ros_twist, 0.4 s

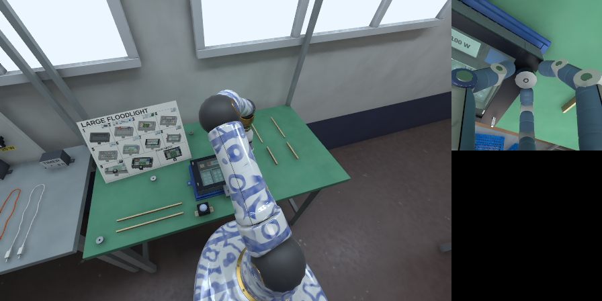R 570 -125 884, 0 -1 -100, 2 -100 1, 33, tips 0 -24 146, 21 12 146, -21 12 146. Base. Camera 14 128 1606, 61 -19 -77, -29 -96 0

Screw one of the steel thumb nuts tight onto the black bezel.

twist: {linear: {x: -0.002, y: 0.000, z: -0.001}, angular: {x: -0.01, y: 0.03, z: 2.18}}
gripper: {position: 0.033}
thumb: {thumb_x: 0.000, thumb_y: 0.000, thumb_z: 0.000}
index: {index_x: 0.000, index_y: 0.000, index_z: 0.000}
middle: {middle_x: 0.000, middle_y: 0.000, middle_z: 0.000}
cmd_vel: {linear: {x: 0.000, y: 0.000}, angular: {z: 0.000}}
